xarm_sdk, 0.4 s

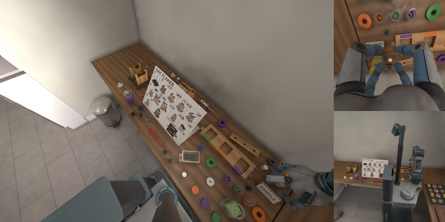R 177 549 203, -1 0 -100, -62 78 0, 49, tips 0 -34 157, 34 0 157, 0 34 157, -34 0 157. Base. Head 141 60. Camera -112 205 761, -39 31 -87, 63 78 0
arm.set_servo_cartesian([177.2, 549.3, 203.3, -180.0, -0.5, -141.3])
arm.set_gripper_position(257)
arm.move_thumb(0.0, -33.8, 157.1)
arm.move_index(34.1, 0.0, 157.3)
arm.move_middle(0.0, 33.8, 157.4)
arm.move_ring(-34.0, 0.0, 157.4)
base.move(0.0, 0.0, 0.0)
head.move(141.1, 59.9)

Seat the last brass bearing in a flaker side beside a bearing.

arm.set_servo_cartesian([269.7, 597.4, 199.3, -180.1, 0.0, -150.6])
arm.move_index(34.2, 0.0, 157.3)
arm.move_middle(0.0, 33.9, 157.4)
arm.move_ring(-34.1, 0.0, 157.3)
base.move(0.2, 0.0, 0.0)
head.move(141.0, 59.9)
